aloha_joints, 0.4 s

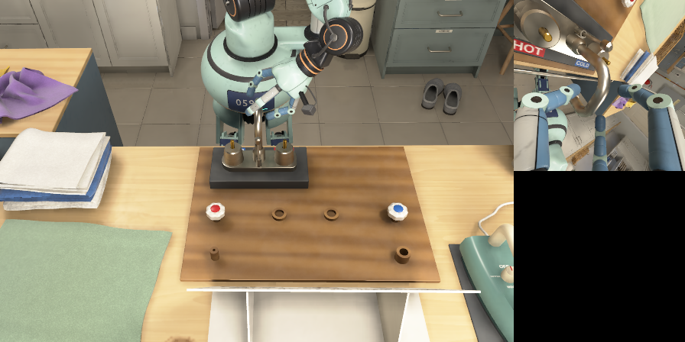R joints -29 16 114 -42 75 143, 362 34 1044, -1 -69 -72, 1 -72 69, 61, tips 0 -40 147, 33 20 147, -31 20 146. Torso joints 276. Base. Camera 1221 68 1738, -68 -3 -73, -2 100 -3
[-0.506, 0.275, 1.995, -0.732, 1.305, 2.491, 0.43, 0.000, -0.040, 0.147, 0.033, 0.020, 0.147, -0.031, 0.020, 0.146, 0.276, 0.000, 0.000, 0.000]

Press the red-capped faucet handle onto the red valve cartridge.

[-0.516, 0.272, 1.985, -0.725, 1.320, 2.488, 0.46, 0.000, -0.040, 0.147, 0.036, 0.020, 0.147, -0.036, 0.021, 0.147, 0.276, 0.000, 0.000, 0.000]
